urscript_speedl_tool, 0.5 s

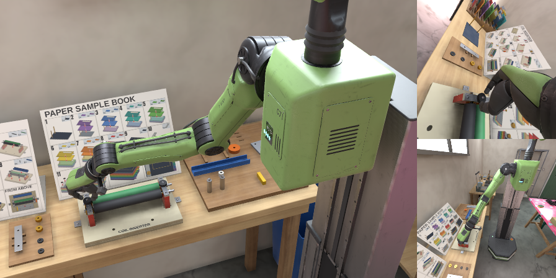R -379 948 1029, 4 95 30, -99 1 11, 12, tips 16 27 123, 16 65 124, 6 44 73, -10 40 65. Base. Camera 1052, -1 58 81, 100 1 0

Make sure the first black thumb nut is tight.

speedl(in_tool([0.007, 0.000, 0.019, 0.00, 0.01, 0.00]), a=5)
rq_move(201)
set_thumb([-0.001, -0.011, 0.003])
set_index([-0.002, 0.017, 0.005])
set_middle([0.001, 0.000, 0.002])
set_ring([0.000, 0.001, 0.002])
set_base([0.000, 0.000, 0.000])
